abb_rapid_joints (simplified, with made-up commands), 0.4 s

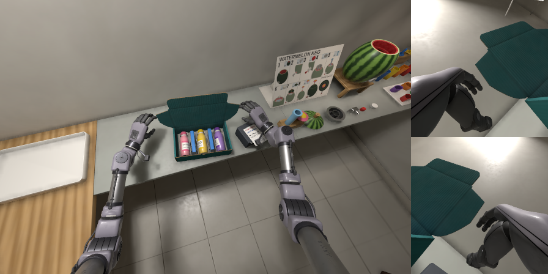R joints 24 14 71 100 -41 -84, 685 -202 892, 66 49 -57, 46 34 82, 60, tips 15 9 125, 24 84 125, 5 84 125, -14 85 122, -36 85 110. L joints 5 18 96 87 -19 -66, 617 267 891, 77 -28 -57, -54 19 -82, 60, tips 15 -9 124, 24 -84 125, 5 -85 125, -14 -84 122, -36 -85 110. Torso joints 451. Base. Camera 222 0 1543, 44 0 -90, -1 -100 0
T_ROB_R: MoveAbsJ [24.1,14.4,70.7,100.0,-41.2,-84.2], v10, fine, tool0;
T_ROB_R: g_MoveTo 60.0;
T_ROB_R: Set_thumb [15.1,9.3,124.6];
T_ROB_R: Set_index [23.9,84.3,125.3];
T_ROB_R: Set_middle [5.0,84.3,125.3];
T_ROB_R: Set_ring [-14.2,84.9,121.8];
T_ROB_R: Set_little [-36.0,84.8,109.6];
T_ROB_L: MoveAbsJ [4.5,18.4,95.5,86.5,-19.5,-65.9], v10, fine, tool0;
T_ROB_L: g_MoveTo 59.8;
T_ROB_L: Set_thumb [14.6,-9.4,124.2];
T_ROB_L: Set_index [23.8,-83.8,125.3];
T_ROB_L: Set_middle [5.0,-84.6,125.3];
T_ROB_L: Set_ring [-14.1,-84.2,122.0];
T_ROB_L: Set_little [-36.0,-85.0,109.7];
Set_torso [451.0];
Set_base [0.0,0.0,0.0];

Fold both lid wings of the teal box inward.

T_ROB_R: MoveAbsJ [19.9,12.8,77.3,96.0,-39.5,-80.6], v80, fine, tool0;
T_ROB_R: g_MoveTo 60.2;
T_ROB_R: Set_thumb [15.4,9.7,124.5];
T_ROB_R: Set_index [24.0,84.7,125.6];
T_ROB_R: Set_middle [5.0,85.0,125.3];
T_ROB_R: Set_ring [-14.4,84.7,121.8];
T_ROB_R: Set_little [-35.7,84.7,109.6];
T_ROB_L: MoveAbsJ [2.5,14.7,98.9,78.8,-19.5,-61.7], v80, fine, tool0;
T_ROB_L: g_MoveTo 59.4;
T_ROB_L: Set_thumb [14.8,-9.8,124.1];
T_ROB_L: Set_index [23.8,-83.9,125.3];
T_ROB_L: Set_middle [5.0,-84.9,125.4];
T_ROB_L: Set_ring [-14.1,-84.3,122.0];
T_ROB_L: Set_little [-36.0,-84.9,109.7];
